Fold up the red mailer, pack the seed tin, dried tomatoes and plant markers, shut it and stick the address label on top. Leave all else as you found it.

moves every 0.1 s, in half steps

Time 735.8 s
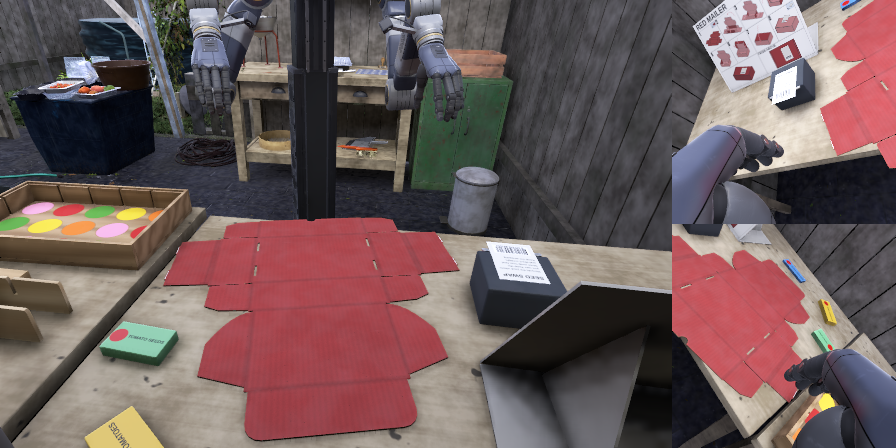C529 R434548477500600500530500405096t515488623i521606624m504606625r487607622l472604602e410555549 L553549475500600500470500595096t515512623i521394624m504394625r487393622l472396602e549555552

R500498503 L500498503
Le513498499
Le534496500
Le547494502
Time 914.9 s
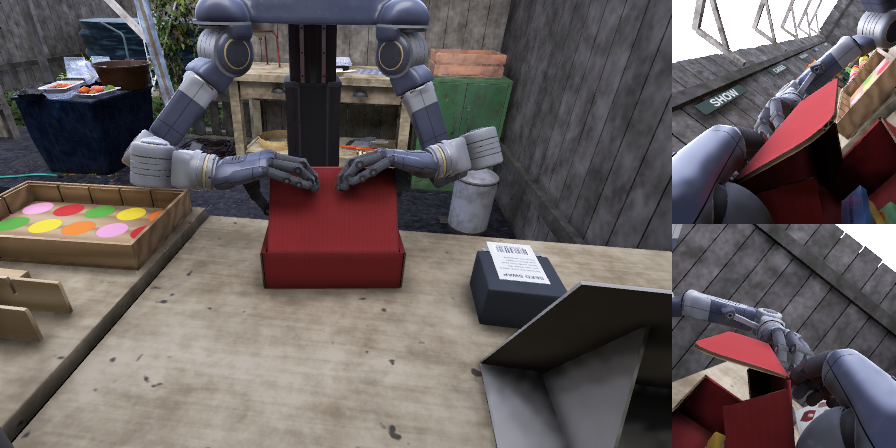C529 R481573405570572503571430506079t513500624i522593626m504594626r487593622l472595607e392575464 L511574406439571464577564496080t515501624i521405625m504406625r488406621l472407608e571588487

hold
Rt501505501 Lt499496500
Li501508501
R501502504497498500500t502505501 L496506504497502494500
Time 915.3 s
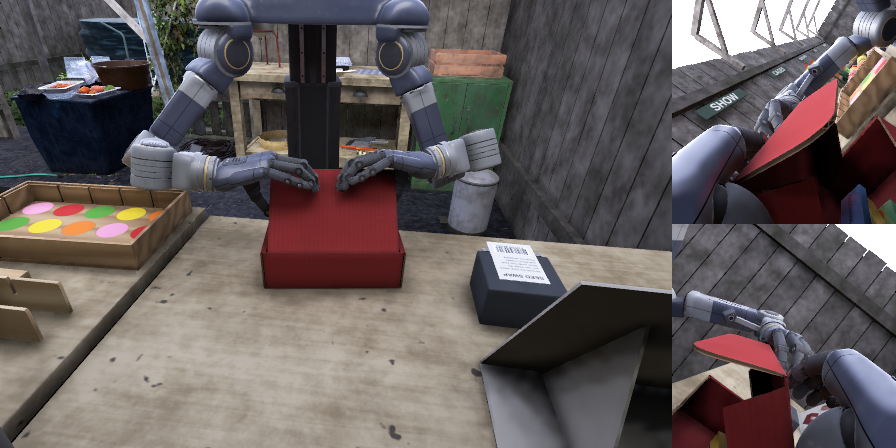C529 R481574406570572503571430507079t513500624i521594625m504594626r487593622l472595607e392576464 L511574406439570463577564495080t515501624i521406625m504406625r488406621l472407608e570588488

R501508510486498500500 L497514511487502496500i501509502
R503516517476500498500i500499500 L496524518476500495500t499496501
R501520521472500500500t501505500 L495528521472500494500
R500520520473500501500t501505500 L497526517476502493500t499495501
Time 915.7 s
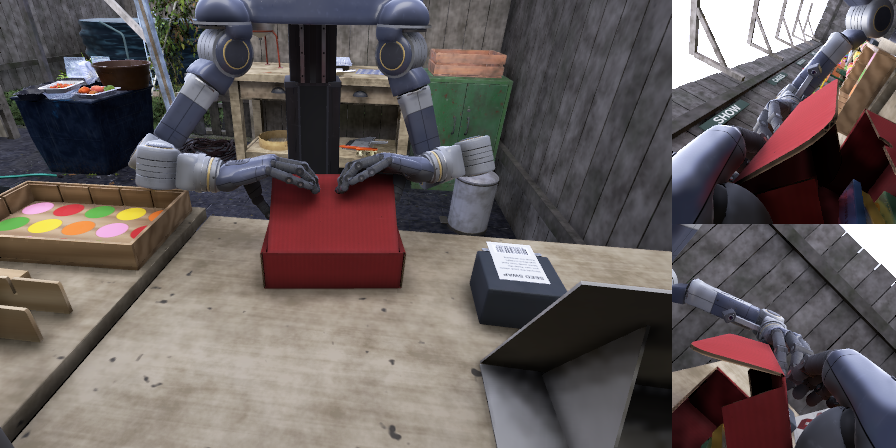C529 R481577408570571493571432518078t514500624i521593625m504594626r487593622l472595607e393579468 L511577409439564453577562485079t515500624i521406626m504406625r488406621l472407608e564592494

R497514514486502505500 L504518510493502490500
R496506510498506510500t502505501 L511512506510502487500i502510500
R493502507504508513500e482490504 L518508504520504483500t500496500
R491500508508508514500i500498501e477484500 L521504505524504482500
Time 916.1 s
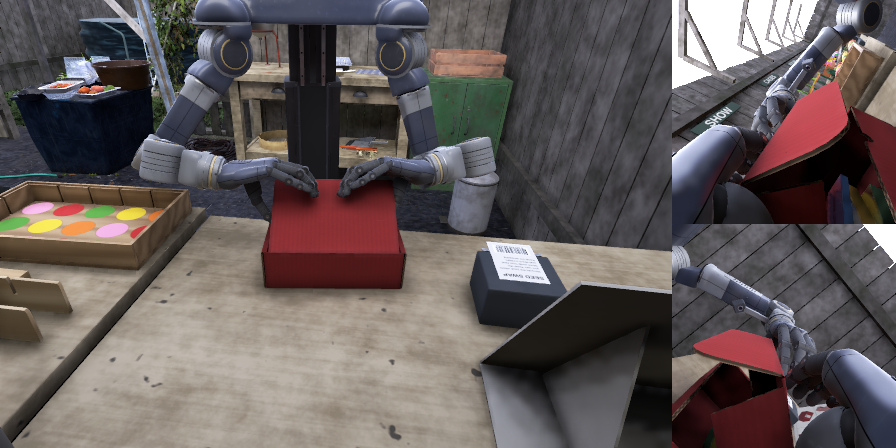C529 R479579410564575487576438518078t516501625i521595625m504594626r487593622l472595607e392580472 L513580410442569456580558485079t515499625i521402625m504406625r488406621l472407608e566592494

R490500507510510516500 L523502503527504482500i502515501
R491500506510510516500t500502500 L521502502529504483500
R491500503510508516500t499500500 L523502500527504485500i501516501
R491500503510508516500t499497500 L524502502527504485500t499498500i500516501
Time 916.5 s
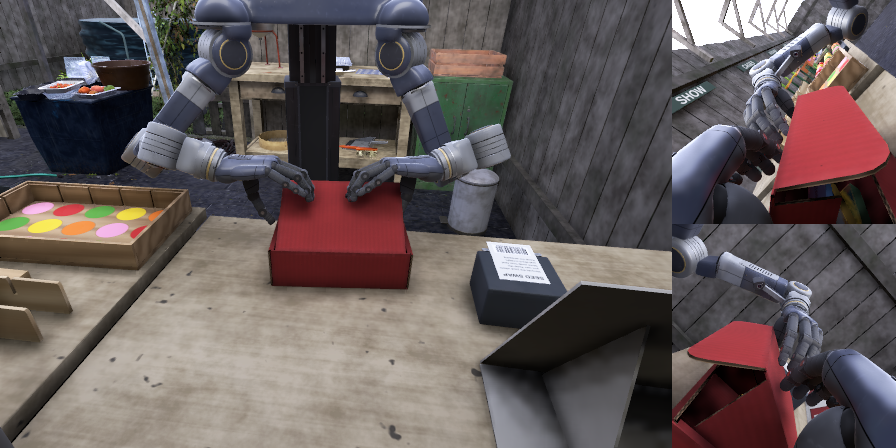C529 R477580410554583489584447508074t516504625i521593626m504594626r487593622l472595607e388576471 L518580411448581473585553494079t515499624i522404625m504406625r488406621l472407608e574587487

R491500506510510516500t499496500 L524502502527504485500e539466468
R491500506508508514500 L521504502524504485500i500517501
R496500504506504509500 L513502502513502487500i500517502
Li500518502
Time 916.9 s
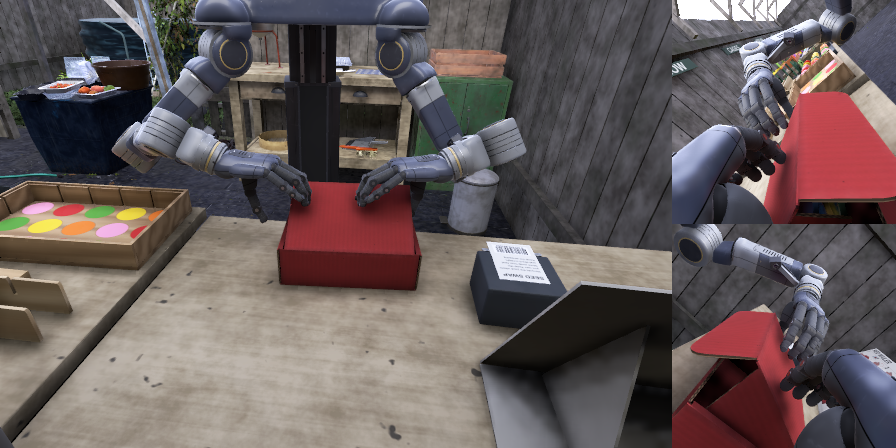C529 R475580411545589491589455500078t515501625i521593626m504594626r487593622l472595607e385572469 L522581412453587488588547500081t515501624i522404625m504406625r488406621l472407608e579581482

L500502503500500494500t500495501
Li499519501
Lt500494501
Li499519501
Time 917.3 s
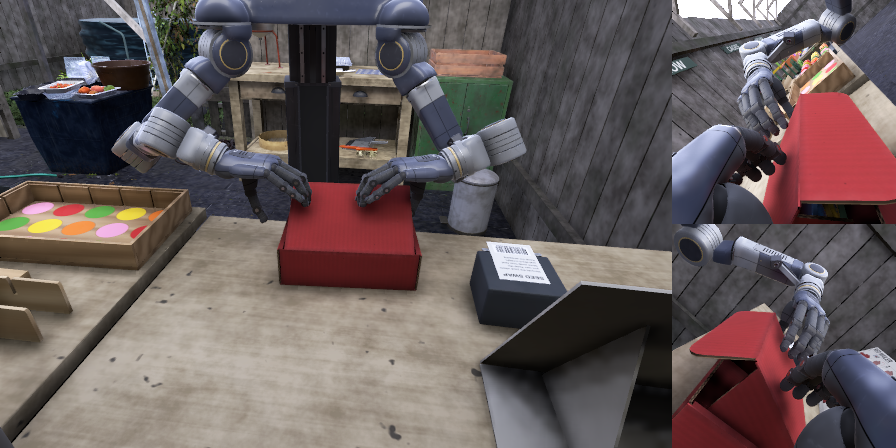C529 R475580411545589491589455500078t515501625i521593626m504594626r487593622l472595607e385572469 L522581412453588489588547501081t515502624i521405625m504406625r488406621l472407608e579581482

R500500500 Lt500493501i500520501
hold
Lt500492501
Li500520500
Lt500491501
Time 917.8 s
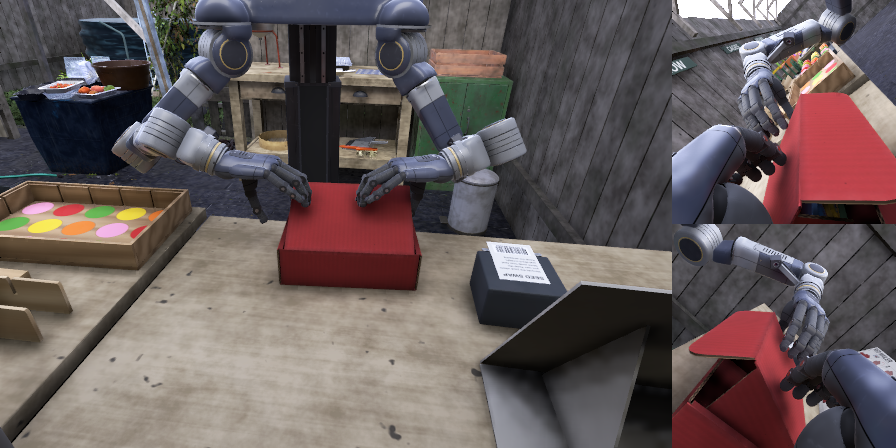C529 R475580411545589491589455500078t515501625i521593626m504594626r487593622l472595607e385572469 L522581412453587489588547501081t515502624i521405625m504406625r488406621l472407608e579581482

Li499521500
R508498503499504501500
R524496507499508501500
R531494512500510503500 Lt500491501
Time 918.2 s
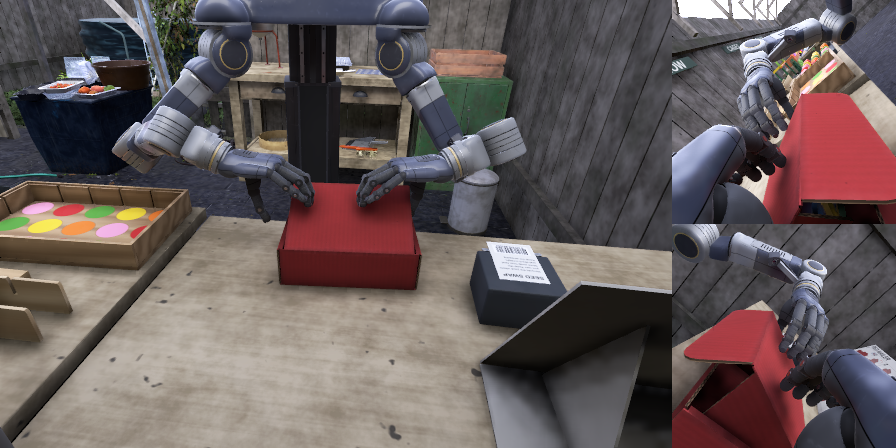C529 R477580411544589490590455498078t515501625i521593626m504594626r487593622l472595607e385573469 L522581412453587489588547501079t515500624i520407625m504406625r488406621l472407608e579581482

R528496512500510503500e499494493 Li501519500
R520502509
R510510510499498501500 Lt499492501
R504510510499496501500 L507500502
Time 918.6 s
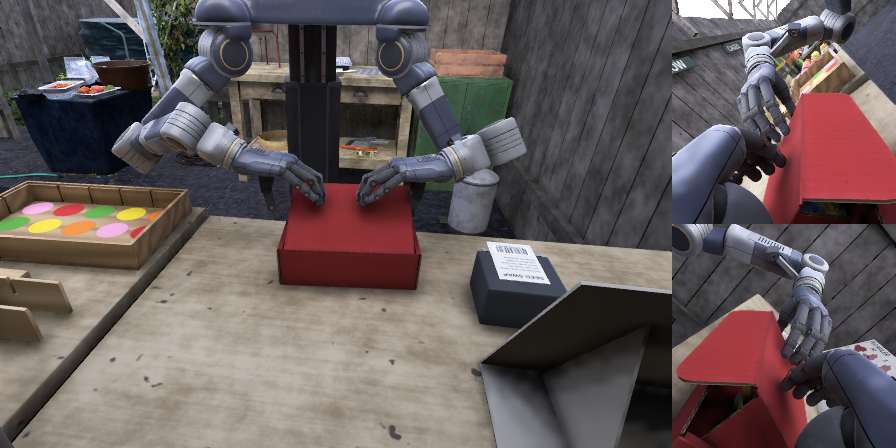C529 R482581413542590488590457495078t515501625i521593626m504594626r487593622l472595607e385572469 L522581412453588489588547501077t515499624i520408625m504406625r488406621l472407608e579581482

Ri500501500 L520498500
L530498499501500496500i501515500
Ri500499500 L531498498i501512500
L531498498501502496500t499497500i501506500
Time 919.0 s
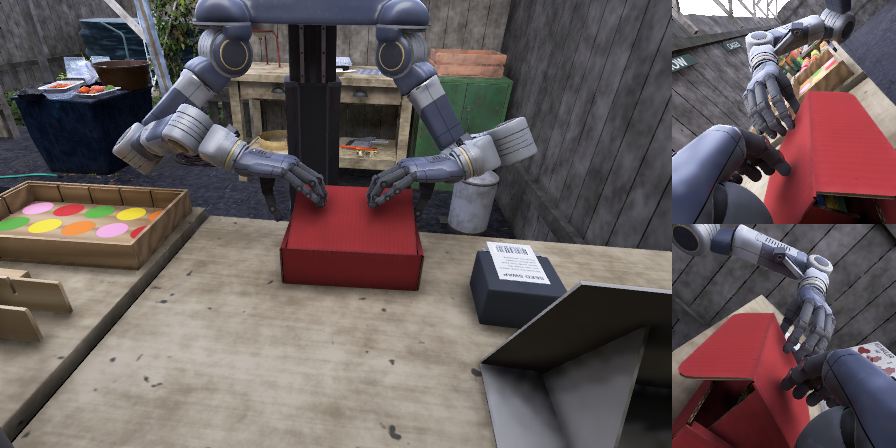C529 R482581414542590488590457496078t515500625i521594626m504594626r487593622l472595607e386573469 L527581411454588489588547502066t515494625i521419626m504406625r488406621l472407608e581580482

L530498499503502497500t499500500i501502501
L523498500t500504500i501498501
Lt500506499i500496500
Lt501506499i500495500
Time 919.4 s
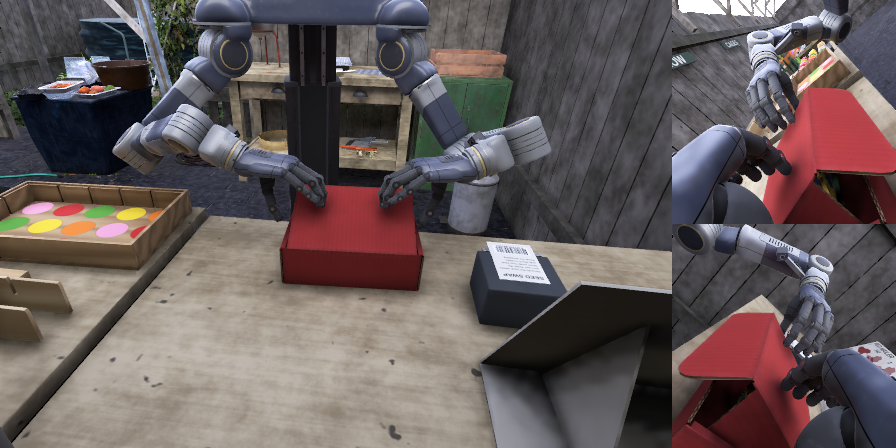C529 R482582414542590488590457496078t515500625i521593626m504594626r487593622l472595607e386573469 L532581411455589491589546501069t514496625i522417627m504406625r488406621l472407608e582579481

Li500494499
Li500494500
Li500494499
Li499496499
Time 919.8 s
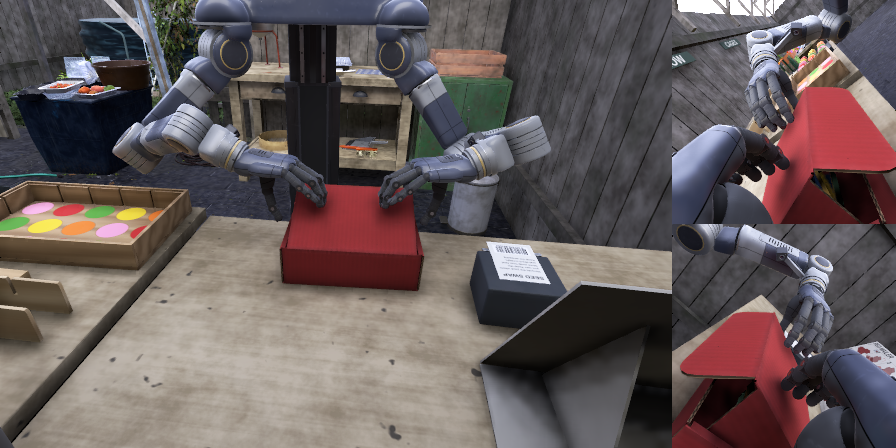C529 R482581414542590488590457496078t515500625i521594626m504594626r487593622l472595607e386573469 L532581411455589491589546501077t515500624i522410626m504406625r488406621l472407608e582579481

L497498500i499497499
hold
Ri501499500 Li500499500
hold
hold
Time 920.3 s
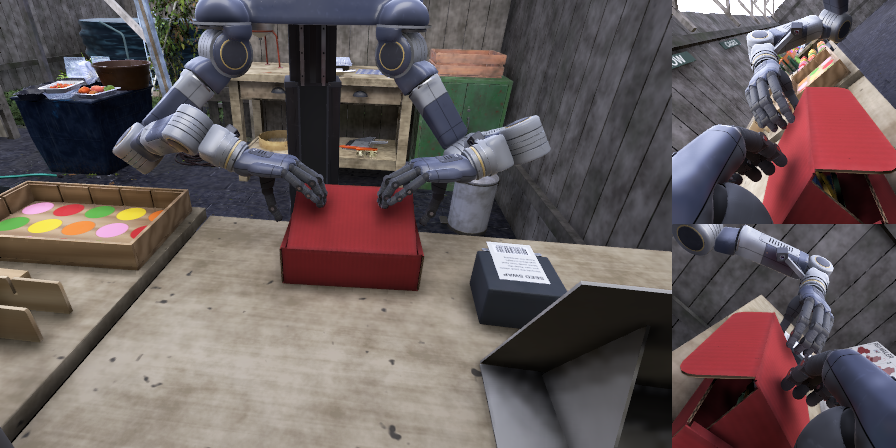C529 R482581414542590488590457496078t515500625i521594625m504594626r487593622l472595607e386573469 L532580411455589491589545501078t515500624i521407625m504406625r488406621l472407608e582579481

R503510509499502504500 L501512507497504494500
R505520514501504507500i501499500 L503524511497508489500
R507522516503506509500 L501530513497510489500
R505520514500506508500 L503528511496510490500
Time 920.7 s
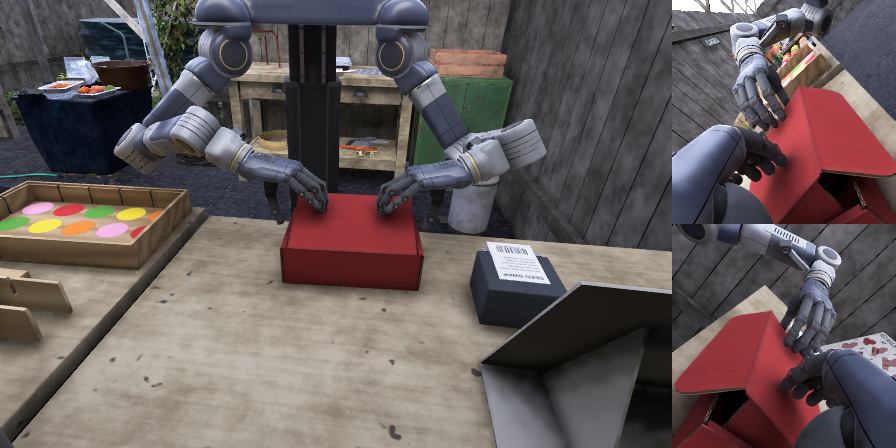C529 R483585416537592487592462492078t515500625i521592625m504594626r487593622l472595607e385573470 L532586413461591491592539495078t515500624i521406625m504406625r488406621l472407608e582579481

R504512510500502506500 L503516509497506494500
L501506504500502497500
Ri500501500
Li501502501
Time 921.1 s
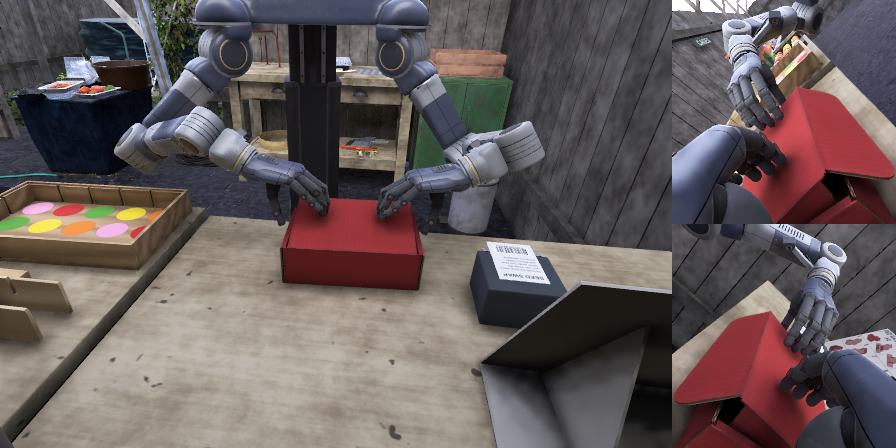C529 R483586417536593488593463492078t515500625i522593625m504594626r487593622l472595607e385573470 L533587413462592491592538494079t515500624i520405625m504406625r488406621l472407608e582579482

R499496499t500494500i499506500m500505500r500506500l500504498 L499496501t500495500i501506500m500504500r500505500l500505501
R496474487t500487498i499513499m500513500r500510500l500508496 L500474489t500488500i501513500m500512500r500512500e514478480
R490450476 L505450476t500490501i500506501m500503500r500505500l500502501
R489438472r500508499l500507496 L507440468t501477498i500513500m500506499r500505500l499501499
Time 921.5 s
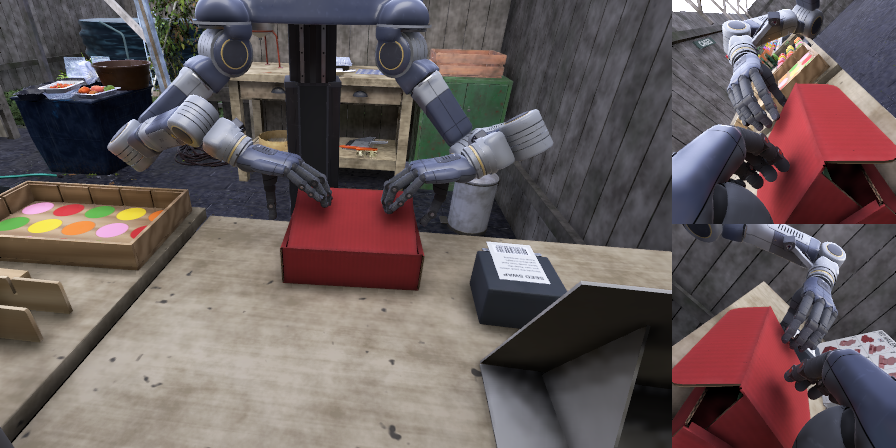C529 R482579413536593487593463492096t515489623i521605624m504606626r487603622l472602604e385570466 L534580409462592492593537493061t515490625i521413626m504413625r488414621l473413610e585575478

R490440470e491460456 L506438469t502464492i499519498m500509498r500503500l499502499
R493448465503500500500 L505438479501492496500t502464490i500521497m500512498
R498458458506500503500 L502438490504482493500t499514501i500496500m500501501l500499499
R503470449508500506500 L500438503506470489500t498531505l500499499
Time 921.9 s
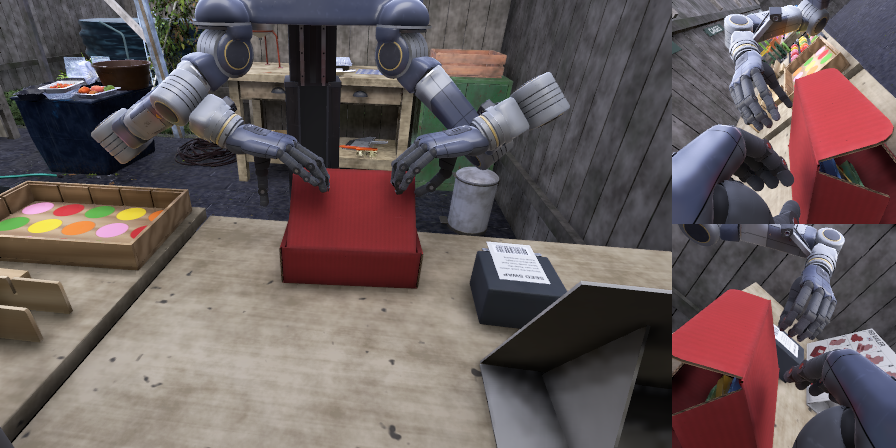C529 R481570405535593490593465491096t515488623i521605625m504606626r487607621l473602604e384561456 L535568405466593491594535500019t517460619i521430624m504423624r488417621l472416609e588567471

R509480444513498507500 L498438510509462486500t498530505
R512484441514498509500e531450437 L500438514510458485500t499511501e530464502
R511484439514498509500e533448440 L498440516512458483500t500501500
R511484439513500507500 L497440514512458483500
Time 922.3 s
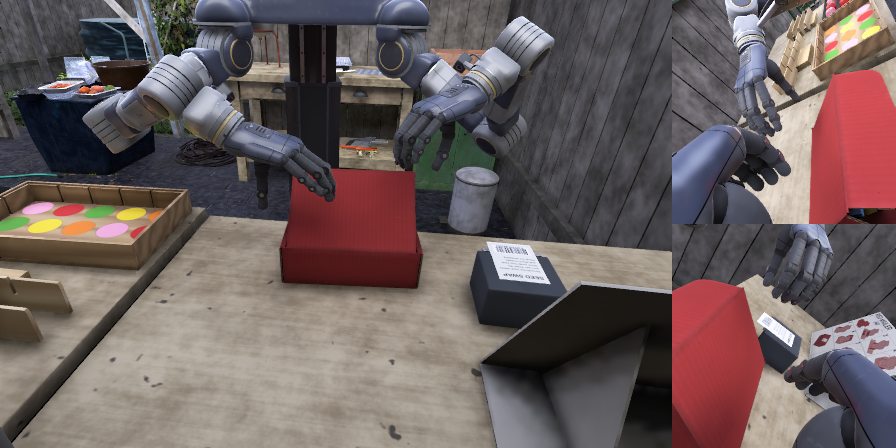C529 R483566391528596502595472489096t515488623i521605625m504606626r487607621l473602604e391551442 L535554408482598490592520535056t515489624i521418625m504418625r488417621l473416609e594560471

R509486444513500507500 L496444513511460486500
R506490466 L497466508506474492500
R502496490501500501500 L499488504
R499500501
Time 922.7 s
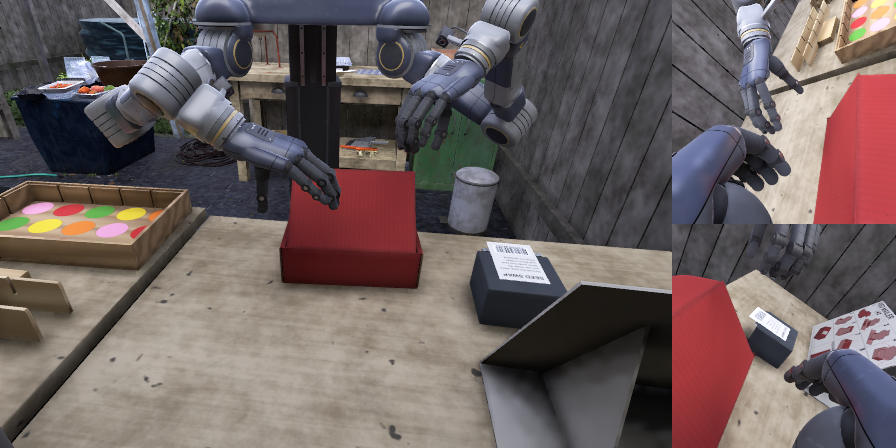C529 R484564384525597506596476488096t515488623i521605625m504606626r487607621l473602604e397546435 L535548409489599492586514549055t515489624i521418625m504418625r488417621l473416609e597553469

hold
R501504501 L496502504500498500500
R510528499 L474510517499486501500
R518552496 L452518528497472503500
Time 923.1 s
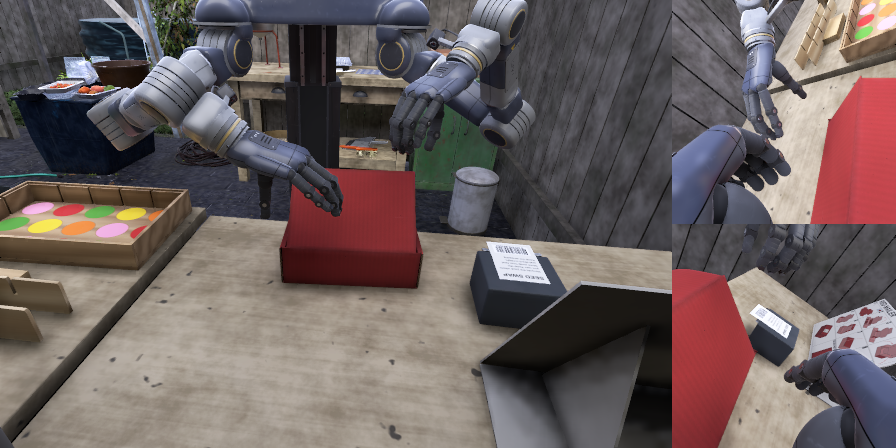C529 R485567384525597506596476488096t515488623i521605625m504606626r487607621l473602604e398547436 L533549410489599491584514553055t515489624i521418625m504418625r488417621l473416609e597554470

R523564495500498500500e520526500 L440522533496466504500
R523564495e521522499 L437522533496464504500
R523564495e524526499 L437522533496464504500
R523564495e524526499 L439522535496466504500
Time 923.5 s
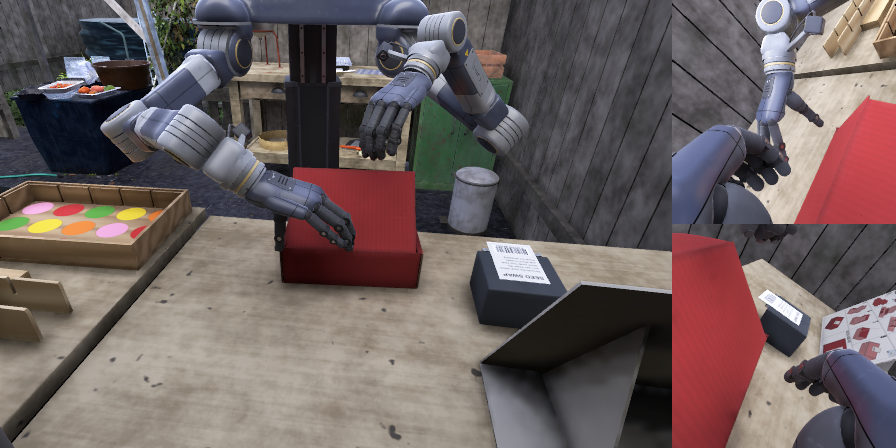C529 R491583382525597507596476489096t515488623i521605625m504606626r487607621l473602604e402553436 L518554417490598484564519575055t515489624i521418625m504418625r488417621l473416609e594559470

R523564495 L440522533497468506500
R520558497499498499500 L446522530497468506500
R515544510 L462520521497478503500
R508532523 L479516512499488501500e489502489
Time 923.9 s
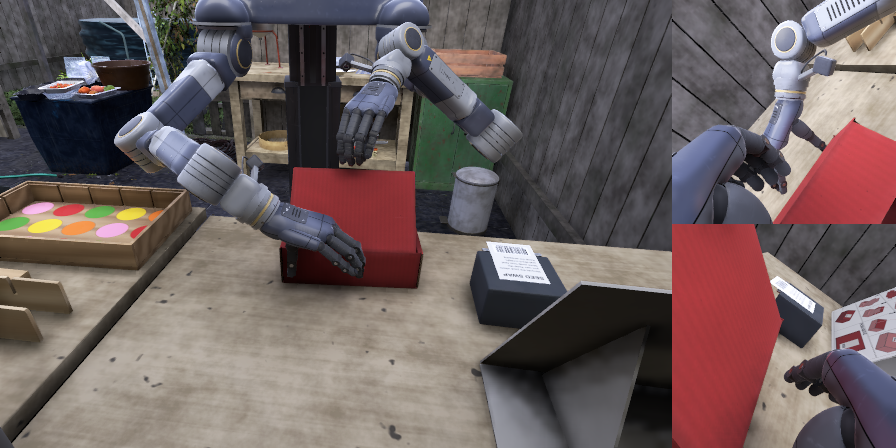C529 R495595383526596507596475490096t515488623i521605625m504606626r487607621l473602604e407558436 L508559422491598480548522585055t515489624i521418625m504418625r488417621l473416609e589560464

R504522530 L493516507
R502516531 L499518504
R501508521 L501522501490500504500
R500502508 L503528500483500508500
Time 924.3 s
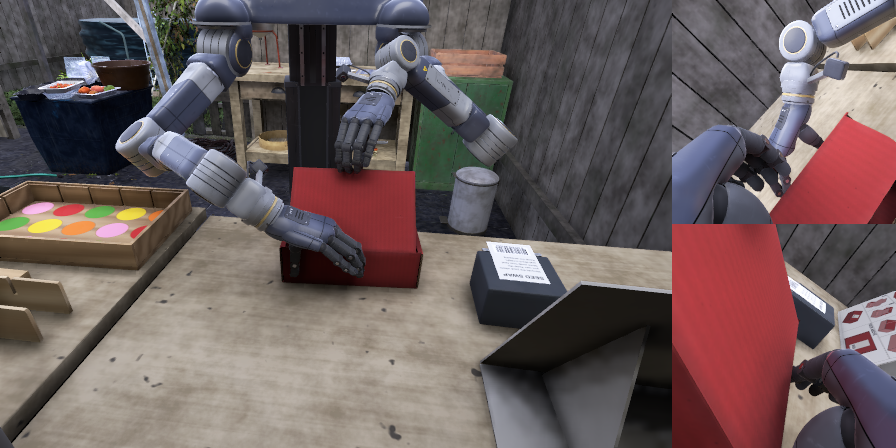C529 R495598388526596506596475490096t514488623i521605625m504606626r487607621l473602604e405562440 L507563422490597477546525585055t515489624i521418625m504418625r488417621l473416609e589564468

L504530501480500511500
L503530500481500510500
L500528497487500507500
Rt502500500i501502499 L499526493494500503500t499499500
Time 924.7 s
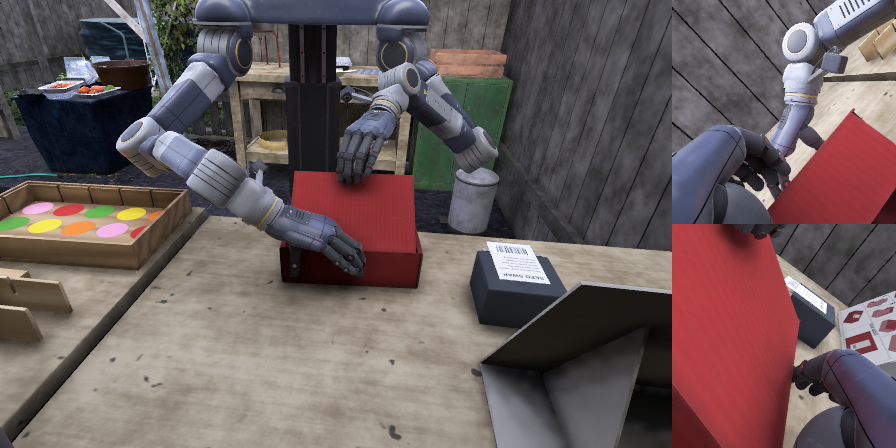C529 R496598388525597506596475490096t514488623i520605625m504606626r487607621l473602604e405562440 L507570421483592465544539581057t515490624i521418625m504418625r488417621l473416609e588576486

L497526489501500499500t500498500
L497526486507500496500
Ri501503499 L497528489507500496500t500497500e503496492
Rt502500500i501504499 L500528494t499496500
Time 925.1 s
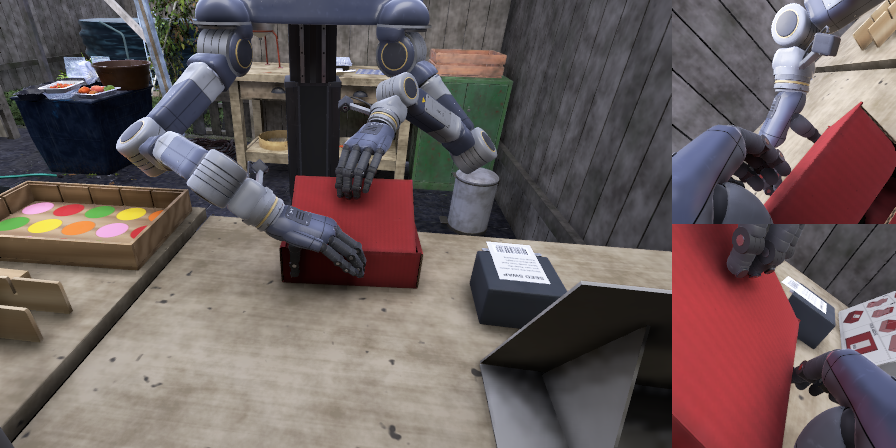C529 R496598388525596507596475490096t514488623i521604625m504606626r487607621l473602604e405562440 L507576419485594469545535583057t516490624i521418625m504418625r488417621l473416609e587577487

L501528501496500501500
Rt502499500i501503499 L503528509489500506500
Ri501503499 L503528514483500508500t499495500
L503526514483500508500
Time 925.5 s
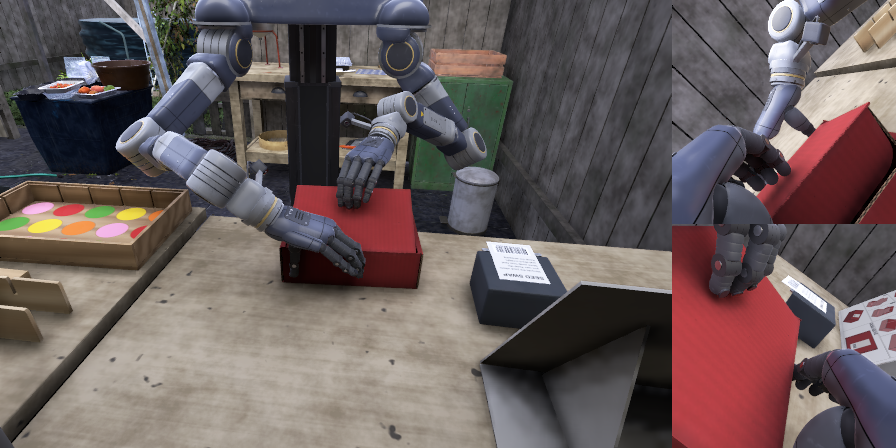C529 R495598388525597507596475490096t514488623i521607624m504606626r487607621l473602604e405562440 L508582421482590461543543579056t515489624i521418625m504418625r488417621l473416609e586580500

Rt503500500 L501516510490500507500t499495500
Rt503500500
Lt499496500
Ri501501500
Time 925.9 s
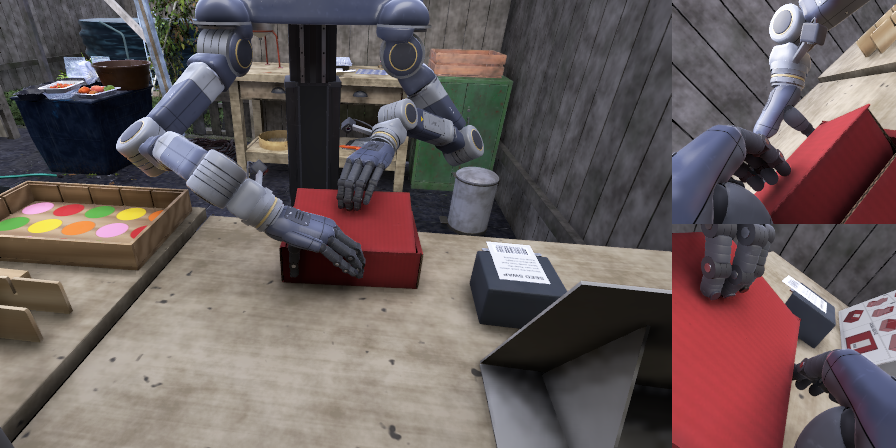C529 R495598388525597507596475490096t515488623i521607624m504606626r487607621l473602604e405562440 L508583421480589459542546578055t515488624i521418625m504418625r488417621l473416609e587580507

L499500501501500499500
L499502504510500493500
Rt503499499 L500504508524500488500
L500506508530500485500
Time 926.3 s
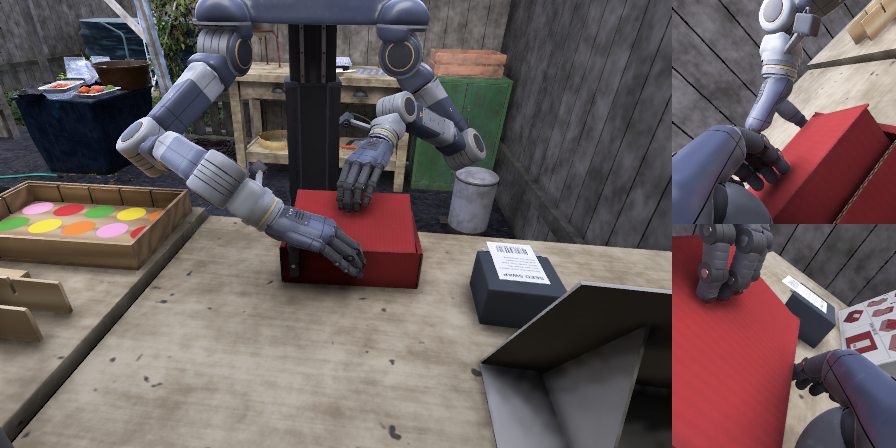C529 R495598388525597506596475490096t515488623i521606624m504606626r487607621l473602603e405562440 L508584422484593466544537582057t515488624i521416625m504417625r488417621l473416609e586581501

Ri501501500 L498510510531500483500
Rt504500500l499502499 L497510508531500483500i501501500m501501500r500503500l500503500
Rt503502500 L498510507533500482500t500494500i500503500m500502500r500504500l500504500
Ri499499500l499502499 L497510506533502482500t501491499i500505500m500503500
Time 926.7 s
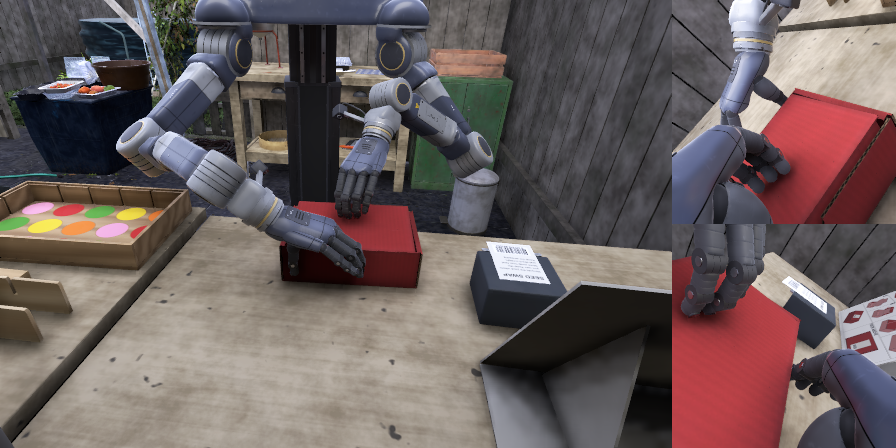C529 R496598388526596507596475490096t518488622i522606624m504606626r487607621l472604603e405562440 L508586424497600492547509588054t515485625i521416625m504415625r488420621l473419609e583578482

Rt502504501 L497510503530502485500t501493499
Rt500504501 L497512503523500489500t500498500i500505500m501505500r500497500l500496500
Rt498503501 L499512501513500493500t499508500i500499500m501502500l500497500
Rt501502501 L500512506507500496500l500497500
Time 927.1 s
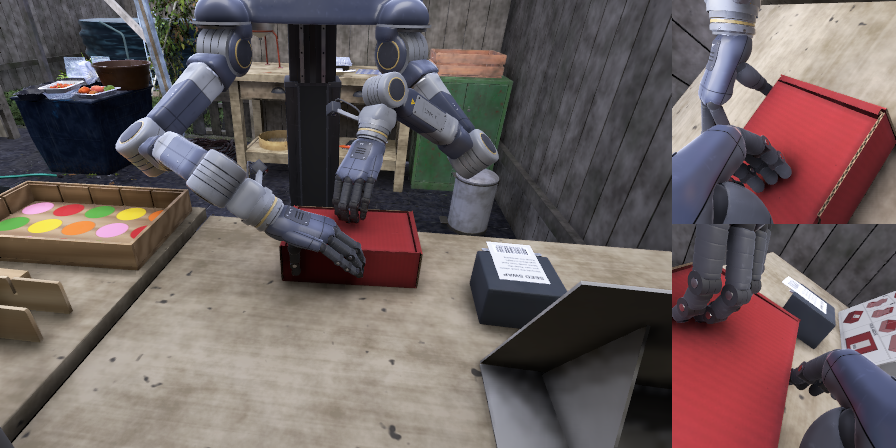C529 R495598388526596506596475490096t517491623i521602625m504606626r487607621l472604602e405562440 L508587424503600504547495588050t515484624i521421625m504418625r488418621l473416609e582574471

Rt500499501 Lt500507500i500496500
Rt499497501 L501512504i501497501m500502501
Rt497497500 Li501497501
R499492499t498506501i500498500m500496500r500495500l500497502 L501506504t500495501i501503501m500504501r500504500l500505500
